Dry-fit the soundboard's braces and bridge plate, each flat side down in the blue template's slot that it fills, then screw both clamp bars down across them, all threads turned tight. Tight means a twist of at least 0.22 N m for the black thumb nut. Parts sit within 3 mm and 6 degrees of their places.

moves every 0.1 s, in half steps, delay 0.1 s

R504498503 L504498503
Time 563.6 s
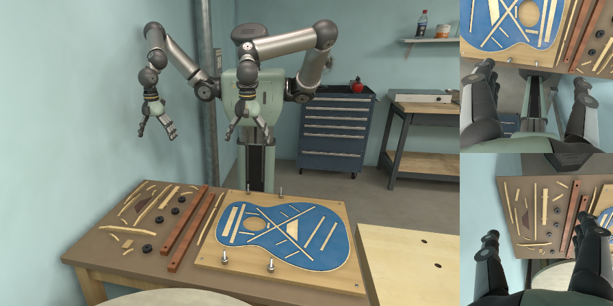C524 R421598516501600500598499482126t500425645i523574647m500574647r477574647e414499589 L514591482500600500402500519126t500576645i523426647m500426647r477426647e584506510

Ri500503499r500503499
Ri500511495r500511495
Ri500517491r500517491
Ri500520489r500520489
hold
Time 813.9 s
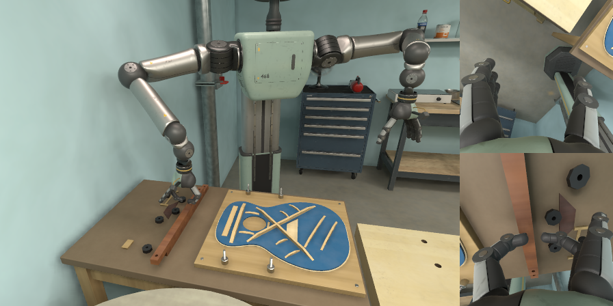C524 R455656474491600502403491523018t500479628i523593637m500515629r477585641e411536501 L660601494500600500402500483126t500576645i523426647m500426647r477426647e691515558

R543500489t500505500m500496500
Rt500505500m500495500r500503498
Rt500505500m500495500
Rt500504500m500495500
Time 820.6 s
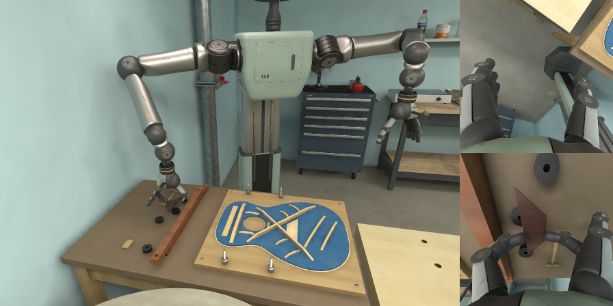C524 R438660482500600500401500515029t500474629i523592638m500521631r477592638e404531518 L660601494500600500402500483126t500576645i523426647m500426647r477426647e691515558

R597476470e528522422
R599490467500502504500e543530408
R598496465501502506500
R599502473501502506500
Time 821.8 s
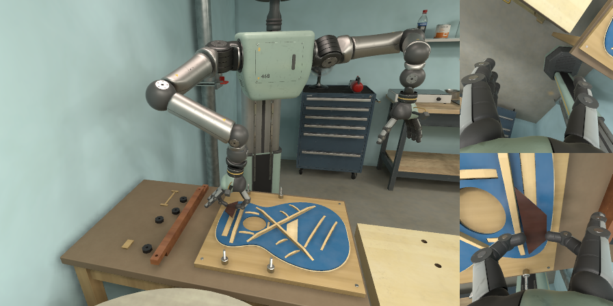C524 R504654461488599503403488519029t500475629i523590639m500521631r477592638e453546463 L661601494500600500402500483126t500576645i523426647m500426647r477426647e691515558

R597498470501502506500e617490455
R599496469e623490464
R599498469500502504500e622488475
R599500467501502504500e623498486
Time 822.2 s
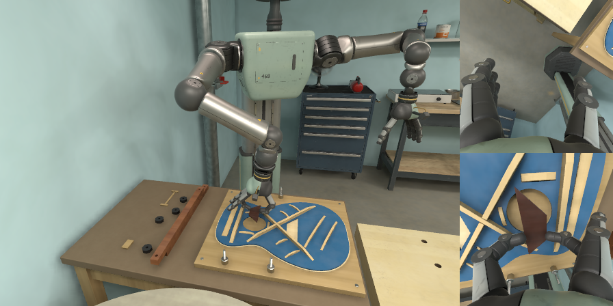C524 R523654455485599504403484520029t500475629i523590639m500521631r477592638e472544456 L661601494499600500402499483126t500576645i523426647m500426647r477426647e691515558

R593506470501502504500e615508498
R584512475500502504500e606514507
R572516479501500504500e597520514
R560518482500500502500
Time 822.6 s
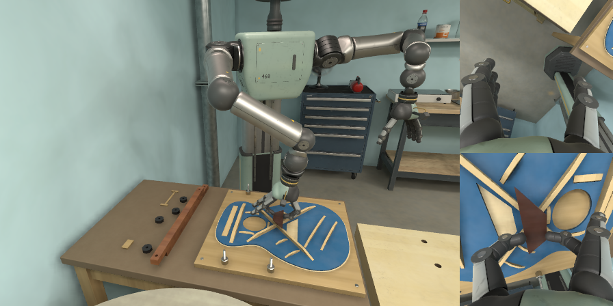C524 R543656448481598505404480522029t500475629i523590639m500521631r477592638e497545455 L661601494499600500402499483126t500576645i523426647m500426647r477426647e691515558

R545518486
R533514490498500500500
R519508494
hold
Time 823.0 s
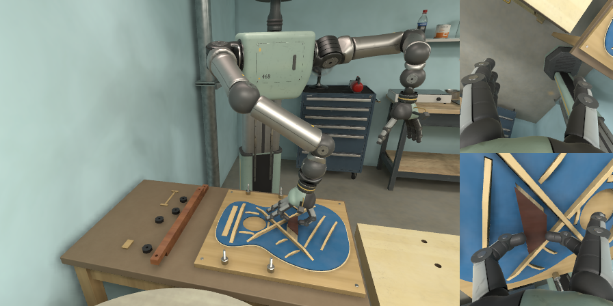C524 R555660445479598505405479522029t500475629i523590639m500521631r477592638e511549459 L661601494499600500402499483126t500576645i523426647m500426647r477426647e691515558

R498500502
hold
hold
hold
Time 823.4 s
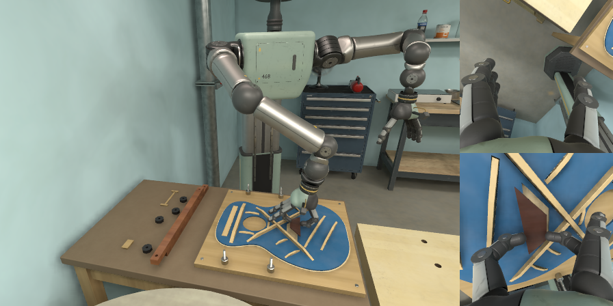C524 R556660445479598505405479522029t500475629i523590639m500521631r477592638e512549460 L661601494499600500402499483126t500576645i523426647m500426647r477426647e691515558

hold
R496498502
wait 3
R494498501506502499500
R492498499510502499500e508496503
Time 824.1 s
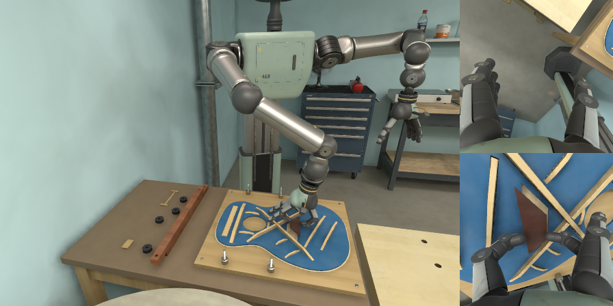C524 R556660445479598505405479522029t500475629i523590639m500521631r477592638e512549459 L661601494499600500402499483126t500576645i523426647m500426647r477426647e691515558

R490500499512504497500e510494499
R492500501512504497500e508496501
R492504501
R494506501504500499500
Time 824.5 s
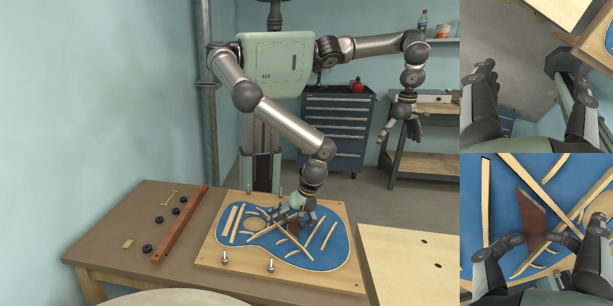C524 R554661444481597514405478522029t500475629i523590639m500521631r477592638e513548459 L661601494499600500402499483126t500576645i523426647m500426647r477426647e691515558

R494504503
hold
hold
hold
R496500502
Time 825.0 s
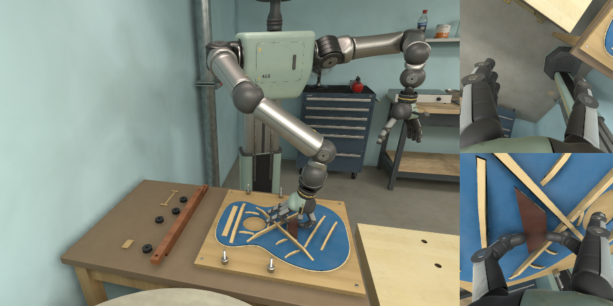C524 R554662444481597515405478522029t500475629i523590639m500521631r477592638e513549460 L661601494499600500402499483126t500576645i523426647m500426647r477426647e691515558

R496502502498500500500
hold
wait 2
Rt500502499m500496498
R498498502t500501500m500499500
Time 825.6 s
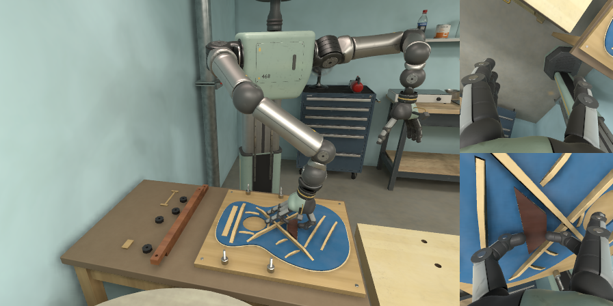C524 R554662444481597515405478522029t500475629i523590639m500521631r477592638e513549460 L661601494499600500402499483126t500576645i523426647m500426647r477426647e691515558

Rt500499500m500501500
hold
Rt500498500m500502500
Rt500496500i500505497m500505500r500504497
Rt500493500i500508494m500508500r500506495
